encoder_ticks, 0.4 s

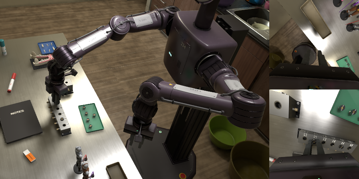R joints 91 -8 -122 23 -71 27 -79, 670 -74 49, 8 2 -100, -44 90 -2, 14. L joints 138 60 -138 120 -76 17 -163, 413 303 144, 0 0 -100, 82 -57 0, 25. Torso joints 698. Camera 746 836 1002, -34 -65 -68, -93 33 15
3081,1962,661,2315,1235,2360,1144,14,3622,2734,476,3408,1189,2236,190,25,698

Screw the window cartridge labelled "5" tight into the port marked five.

3079,1965,663,2314,1239,2361,1736,0,3620,2733,475,3407,1191,2235,191,25,699
